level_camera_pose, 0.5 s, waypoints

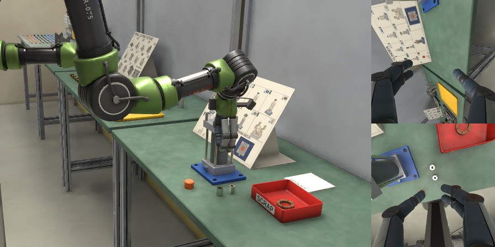R 119 413 1143, 0 100 0, 27 0 -96, 31, tips 0 -24 146, 12 23 147, -12 24 147. L -171 382 1392, 67 56 48, -64 77 0, 80, tips 0 49 145, 12 -48 147, -12 -48 147. Base. Camera 569, 1 30 95, 100 -4 0
R530603536500600500527500404031t500500500i500500500m500500500 L457595598567556548436577500080t500500500i500500500m500500500 B500500500

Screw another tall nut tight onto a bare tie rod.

R530630534500600500530500405031m500499500
